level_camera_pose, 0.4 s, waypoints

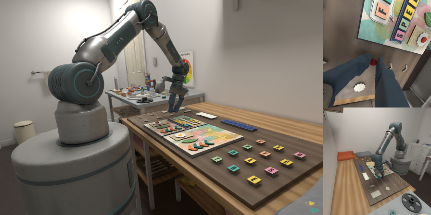R 36 266 1031, -28 95 -15, -83 -32 -45, 17. Camera 319, -2 23 97, 100 7 0
R509567508472595485417468455017

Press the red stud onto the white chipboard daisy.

R509562485471594484417467455012
